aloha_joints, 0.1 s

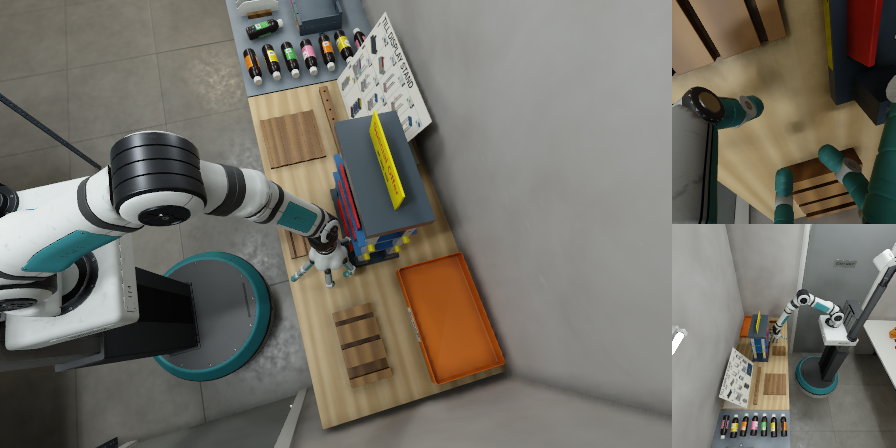R joints 0 57 98 -39 26 107, 600 -67 52, 6 -28 -96, 31 -91 28, 67, tips 0 -42 147, 112 -36 129, 24 34 147, -24 34 147, -112 -36 130. Torso joints 838. Base. Camera 536 -227 1026, 11 29 -95, 96 -27 3
[-0.004, 0.993, 1.716, -0.680, 0.456, 1.873, 0.43, 0.000, -0.042, 0.147, 0.112, -0.036, 0.129, 0.024, 0.034, 0.147, -0.024, 0.034, 0.147, -0.112, -0.036, 0.130, 0.838, 0.000, 0.000, 0.000]

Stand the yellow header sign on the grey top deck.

[-0.004, 0.979, 1.718, -0.664, 0.467, 1.856, 0.43, 0.000, -0.042, 0.147, 0.113, -0.036, 0.129, 0.024, 0.034, 0.147, -0.024, 0.034, 0.147, -0.114, -0.037, 0.128, 0.838, 0.000, 0.000, 0.000]
